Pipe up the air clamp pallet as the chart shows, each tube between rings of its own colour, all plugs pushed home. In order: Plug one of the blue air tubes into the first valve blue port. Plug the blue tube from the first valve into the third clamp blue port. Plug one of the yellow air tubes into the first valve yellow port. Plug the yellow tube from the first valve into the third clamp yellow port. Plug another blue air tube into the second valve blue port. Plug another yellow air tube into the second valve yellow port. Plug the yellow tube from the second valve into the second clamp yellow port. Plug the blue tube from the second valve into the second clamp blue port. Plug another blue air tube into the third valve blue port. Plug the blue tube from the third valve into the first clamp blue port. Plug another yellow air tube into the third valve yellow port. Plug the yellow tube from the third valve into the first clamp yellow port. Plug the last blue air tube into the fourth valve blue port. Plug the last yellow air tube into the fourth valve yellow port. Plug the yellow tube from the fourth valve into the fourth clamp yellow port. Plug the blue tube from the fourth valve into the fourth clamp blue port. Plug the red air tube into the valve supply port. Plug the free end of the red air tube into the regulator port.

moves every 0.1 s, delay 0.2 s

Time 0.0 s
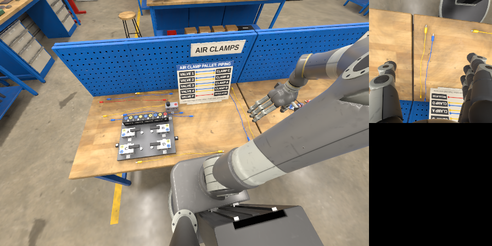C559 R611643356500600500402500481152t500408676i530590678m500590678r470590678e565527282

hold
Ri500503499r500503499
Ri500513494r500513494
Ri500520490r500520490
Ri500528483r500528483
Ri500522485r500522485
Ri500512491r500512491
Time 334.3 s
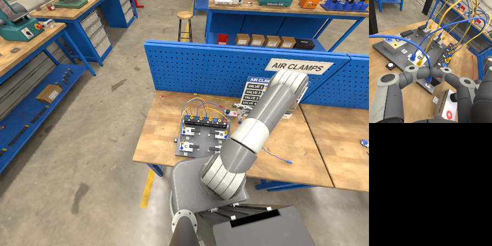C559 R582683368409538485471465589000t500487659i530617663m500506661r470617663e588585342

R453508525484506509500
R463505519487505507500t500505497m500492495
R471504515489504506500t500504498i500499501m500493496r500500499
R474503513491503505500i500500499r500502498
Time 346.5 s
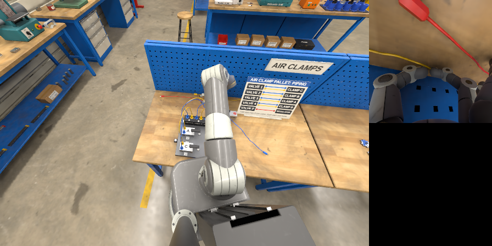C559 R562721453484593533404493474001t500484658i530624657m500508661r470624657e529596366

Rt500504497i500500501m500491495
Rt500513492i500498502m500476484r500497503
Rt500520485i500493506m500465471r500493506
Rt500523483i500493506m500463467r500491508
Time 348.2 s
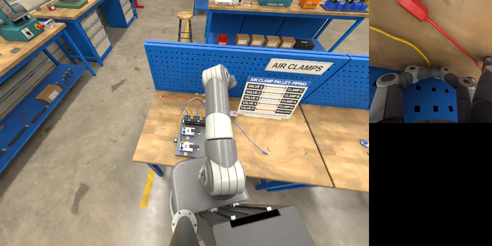C559 R562721453482593533404491474000t500488657i530616664m500505661r470597675e530596366

Rr500497501
Rr500496501
Rr500497501
R501503500
R501499500
R501493500
R501485500t500525481i500492505m500462464
R500480500i500492505
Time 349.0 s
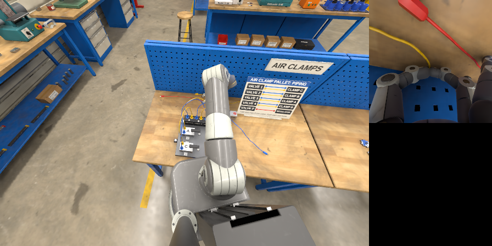C559 R562720453483593533404491474000t500488658i530612667m500505661r470594676e530595366

R500482500t500522484i500492505m500465469r500498501
R500487500t500519487i500492505m500469474r500493503
Rt500517489i500492505m500473479r500491503
R499498500t500514492i500493503m500477484r500494502
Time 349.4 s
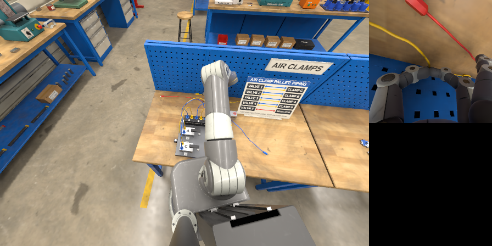C559 R562712453484593533404492474000t500488658i530603673m500505661r470592677e528590364

Rt500513492i500498501m500479485r500501500
Ri500501499r500505499
Ri500500499r500505498
R500499500i500500499r500504498
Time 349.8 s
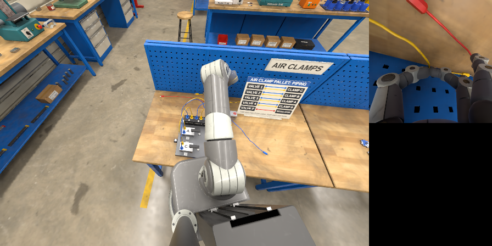C559 R562712453484593533404492474000t500488658i530598676m500505662r470590678e528590364

R497493498i500498500
R494485495i500497501
R489476492
R485471490i500499501r500501500
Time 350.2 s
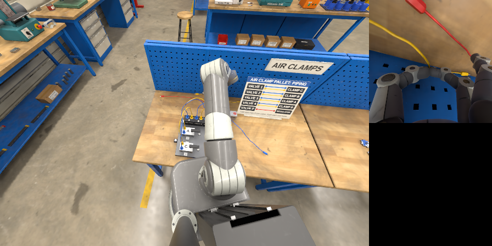C559 R561708452484593533404492474000t500488658i530596676m500505662r470593677e526586363

R482468490t500514491m500477483
R479467491499498499500
R476468492499492499500t500516489m500473479
R473471494499486499500t500519487m500470475
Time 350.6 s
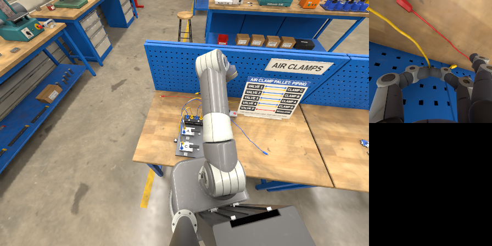C559 R553695448484593533404493473000t500488658i530595676m500505662r470594676e519574357

R470473497499481498500t500521485m500467471
R466475499499478497500t500523482m500464467
R465479500499477498500t500525480m500462463
R466482500498476498500
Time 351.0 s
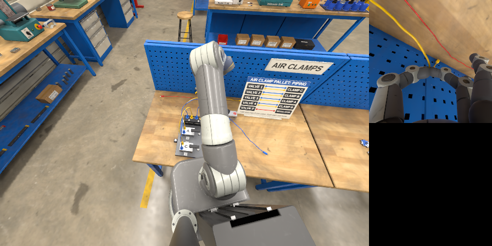C559 R540682446479594527415496448000t500488658i530595677m500505662r470594676e514566352

R467484499498476498500
R467487498499477498500
R467490495500477498500
R468492493499477498500
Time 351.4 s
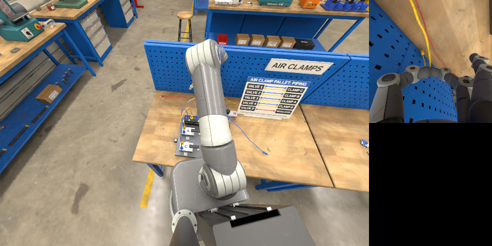C559 R525675445474595517439497421000t500488658i530595677m500505662r470594676e511565351

R469493491499477498500
R469496489499476498500
R469499486499476498500
R470502484499477498500
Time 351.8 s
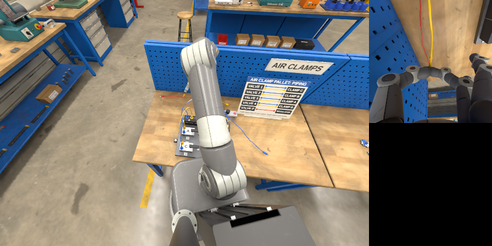C559 R511672441473596506471498404000t500488658i530595677m500505662r470594676e507564349

R470505484499477498500
R470508483499477497500
R471514483499477497500
R471519483499477498500
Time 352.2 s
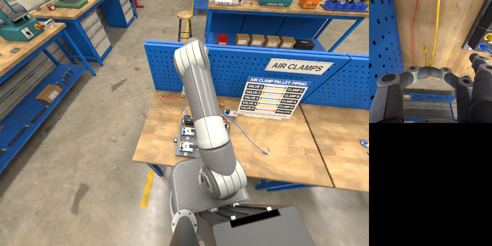C559 R497675433477597496507498400000t500488658i530595677m500505662r470594676e501565348

R473526484499477498500
R475532485499477498500
R478536488500480498500
R481538490500485498500
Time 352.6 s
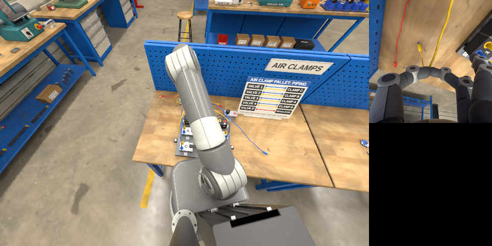C559 R485686426483598487542495409000t500488658i530595677m500505662r470594676e494570348

R486540491500492499500
R490542493
R494541496e497521508
R497539498t500522483i500499500m500464467r500499500
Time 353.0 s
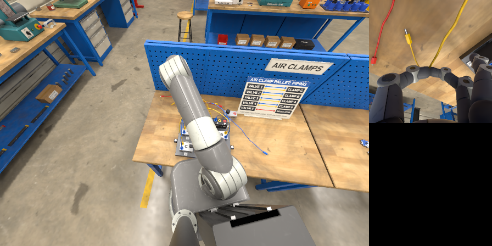C559 R479704422487598485554494416000t500488658i530595677m500505662r470594676e488580351

R499531499t500525481m500462463
R499521500
R500509500t500524482m500463465
R501503499t500521484i500497501m500466470r500497501
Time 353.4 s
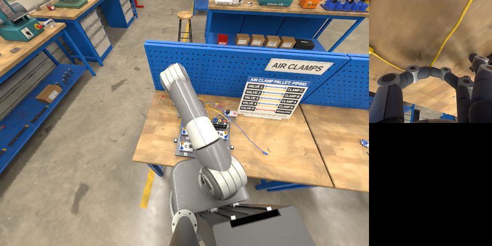C559 R478718421487598485554494416000t500489658i530594677m500505662r470593677e488589354

Rt500518487i500495502m500470475r500496502
Rt500519486i500497501m500468473r500499501
R500501500t500522484i500499501m500465469r500501500
Rt500523483i500500501m500464467r500503499
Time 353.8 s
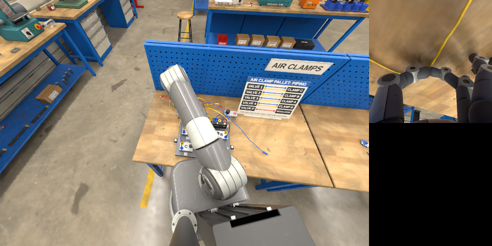C559 R478718421488598485554494416000t500488658i530593677m500505662r470591678e487589354

Rt500525481i500501500m500462463
Rt500522483i500502499m500465467r500504498
Rt500510491i500511494m500481482r500514493
Rt500493498i500523486m500506495r500524486
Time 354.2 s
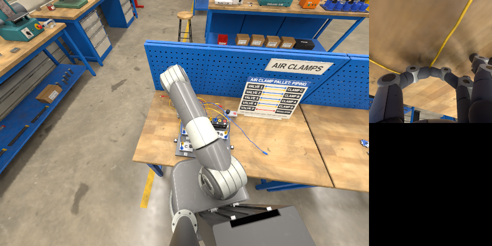C559 R478718421488598485554494416000t500488658i530595676m500505662r470594677e487589354

Rt500486500i500525484m500518498r500522486
Rt500484502i500519487m500520500r500516489
Rt500489502i500510492m500515502r500511491
Rt500495501m500505501
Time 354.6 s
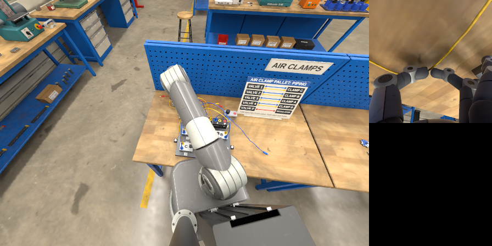C559 R478718421487598485554494416017t500478657i530621661m500519659r470618663e487589354

R500500500500499500500t500499500
Ri500503497r500504496
hold
hold
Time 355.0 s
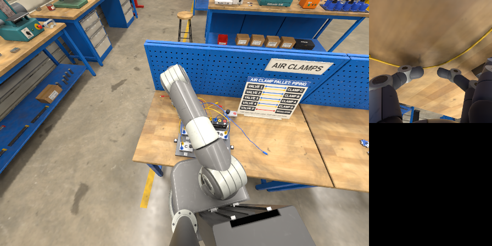C559 R478718421487598485555495417027t500474658i530622660m500524660r470621660e487589354

Ri500504496
hold
hold
R498498500501502501500i500504496
R493495500502505502500
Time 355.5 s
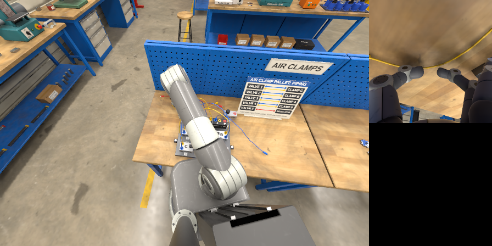C559 R478718421487598485555495417027t500474658i530622659m500524660r470622660e487589354

R486490500504508503500
R478485500506513505500
R471480500508518508500
R465477500510521510500
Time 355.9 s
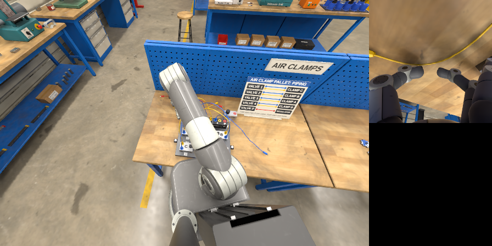C559 R473715421482598491546501411027t500474658i530622659m500524660r470622660e486583351

R462476501511524511500
R461477500510525511500
R464479500509526511500
R468482500508526511500
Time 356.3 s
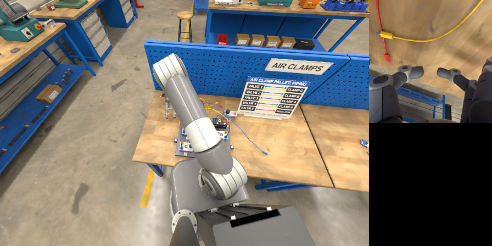C559 R457705422468594515512519403027t500474658i530622659m500524660r470622660e484569342

R475486501506525510500
R482490502504522508500
R488493502503520506500
R491494503501521505500
